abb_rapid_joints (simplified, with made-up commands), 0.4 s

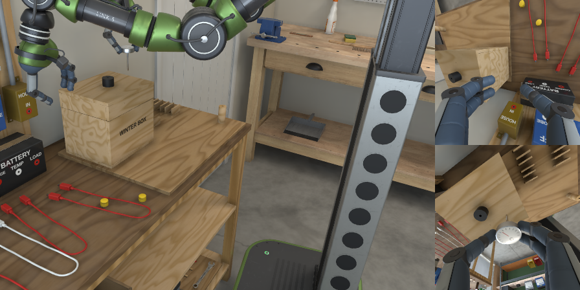R joints -26 44 68 28 -83 157, 636 127 321, -20 9 -98, -55 -84 4, 32, tips 0 -25 144, 12 25 146, -12 25 146. L joints 21 41 66 -9 -93 -127, 676 406 271, -2 -42 -91, 29 87 -41, 41, tips 0 30 145, 12 -29 146, -12 -28 146. Torso joints 753. Base. Camera 70 1191 642, 22 -86 -47, -96 -28 7
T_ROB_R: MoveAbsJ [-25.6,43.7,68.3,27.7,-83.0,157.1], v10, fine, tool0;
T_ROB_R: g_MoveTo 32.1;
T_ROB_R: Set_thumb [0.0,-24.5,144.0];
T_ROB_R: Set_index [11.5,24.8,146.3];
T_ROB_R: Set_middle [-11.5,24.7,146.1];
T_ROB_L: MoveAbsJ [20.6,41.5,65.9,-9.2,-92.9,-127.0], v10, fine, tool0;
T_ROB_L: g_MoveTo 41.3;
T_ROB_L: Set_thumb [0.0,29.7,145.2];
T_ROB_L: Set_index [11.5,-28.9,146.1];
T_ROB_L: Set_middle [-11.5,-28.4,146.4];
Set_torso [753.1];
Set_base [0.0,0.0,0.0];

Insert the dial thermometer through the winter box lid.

T_ROB_R: MoveAbsJ [-28.9,53.6,49.8,23.9,-71.3,161.0], v200, fine, tool0;
T_ROB_R: g_MoveTo 17.2;
T_ROB_R: Set_thumb [0.0,4.5,132.0];
T_ROB_R: Set_index [11.5,-1.1,136.4];
T_ROB_R: Set_middle [-11.5,0.7,137.1];
T_ROB_L: MoveAbsJ [20.6,41.4,66.2,-9.2,-93.1,-127.0], v10, fine, tool0;
T_ROB_L: g_MoveTo 40.8;
T_ROB_L: Set_thumb [0.0,30.2,145.0];
T_ROB_L: Set_index [11.5,-29.0,146.1];
T_ROB_L: Set_middle [-11.5,-28.1,146.6];
Set_base [0.1,-0.1,0.0];
